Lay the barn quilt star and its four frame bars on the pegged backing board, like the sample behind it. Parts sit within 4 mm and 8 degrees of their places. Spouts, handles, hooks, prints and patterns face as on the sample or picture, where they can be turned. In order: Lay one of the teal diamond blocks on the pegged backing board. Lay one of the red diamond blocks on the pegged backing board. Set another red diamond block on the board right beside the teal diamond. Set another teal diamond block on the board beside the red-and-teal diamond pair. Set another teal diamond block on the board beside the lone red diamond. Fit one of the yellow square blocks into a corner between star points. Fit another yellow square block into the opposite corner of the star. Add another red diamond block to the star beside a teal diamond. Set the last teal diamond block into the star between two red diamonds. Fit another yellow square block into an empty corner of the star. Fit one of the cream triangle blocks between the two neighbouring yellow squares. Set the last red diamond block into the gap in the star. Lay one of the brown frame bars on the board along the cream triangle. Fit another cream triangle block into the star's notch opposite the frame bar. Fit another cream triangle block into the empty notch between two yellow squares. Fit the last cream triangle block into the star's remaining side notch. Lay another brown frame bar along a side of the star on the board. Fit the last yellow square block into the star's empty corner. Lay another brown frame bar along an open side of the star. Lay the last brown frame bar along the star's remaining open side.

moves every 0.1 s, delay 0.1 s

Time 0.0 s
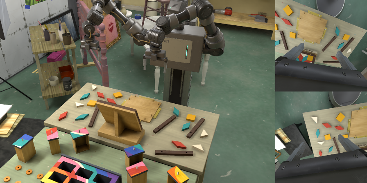C534 R427713671500600500595500469110e441630732 L529704616500600500595500469110e593618644

hold
R500498500 L500498500
R500493500e500493500 L500493500e500493500
R500485500e500485500 L500485500e500485500
R501477500e500478500 L501478500e500478500
R501472500e502475500 L501472500e501475501
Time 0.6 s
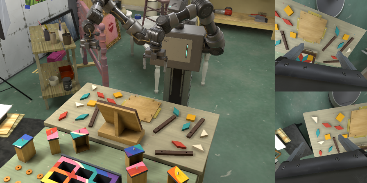C534 R427709671500600500595500469110e442626732 L529700616500600500595500469110e593614644

R501472500e502474500 L501472500e501475501
R500473500e502474500 L500472500e501475501
R500476500e500476500 L501476500e500476501
R500476500e500477500 L500477500e500476500
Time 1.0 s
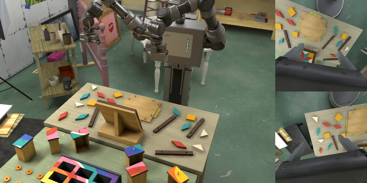C534 R428698671500600500595500469110e442616732 L529689616500600500595500469110e594604645

R500477500e499477500 L500477500e500476500
R500476500e500476500 L500476500e500476500
R500476500e500476500 L501476500e500476500
R501477500e500477500 L501477500e500477499
